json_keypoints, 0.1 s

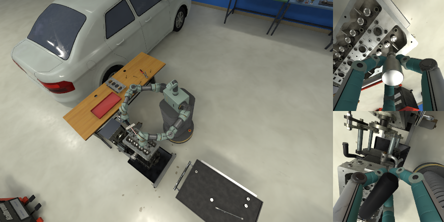R 651 -222 1015, 25 3 -97, -97 0 -25, 5, tips 0 -11 147, 9 5 146, -9 5 147. L 661 186 1040, 17 5 -98, 2 100 6, 15, tips 0 24 145, 11 -5 146, -9 -3 145. Base. Camera 647 739 2515, -26 -42 -87, -76 65 -9
{"right": {"points": [620.6, -226.0, 1130.6, 662.8, -222.0, 1017.7, 638.8, -221.9, 1011.4], "thumb": [0.0, -10.9, 146.6], "index": [8.8, 5.0, 146.4], "middle": [-8.8, 5.2, 146.6]}, "left": {"points": [640.2, 179.7, 1157.6, 660.8, 203.2, 1040.5, 660.3, 168.8, 1038.6], "thumb": [0.0, 23.6, 145.2], "index": [11.4, -4.7, 145.5], "middle": [-9.4, -3.2, 145.2]}, "base": [0.0, 0.0, 0.000]}

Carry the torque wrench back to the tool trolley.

{"right": {"points": [619.9, -226.6, 1132.3, 660.5, -222.4, 1019.0, 639.7, -222.2, 1013.5], "thumb": [0.0, -7.8, 145.5], "index": [8.2, 5.4, 146.4], "middle": [-7.4, 1.3, 145.0]}, "left": {"points": [639.6, 179.2, 1159.1, 660.3, 209.1, 1042.4, 659.5, 162.8, 1039.6], "thumb": [-1.0, -12.2, 121.4], "index": [-14.1, 16.4, 122.4], "middle": [20.0, 21.1, 114.5]}, "base": [-0.7, 3.9, 0.001]}
